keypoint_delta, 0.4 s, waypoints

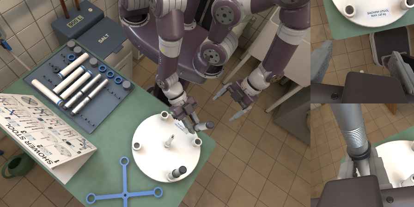R 232 752 251, 56 55 -62, -78 8 -62, 24. L 356 729 333, -34 92 -21, -52 0 85, 94. Base. Camera 968, 9 90 42, 99 -10 0

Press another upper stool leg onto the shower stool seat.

R537552490512458486553451511 L500500499 B500500500
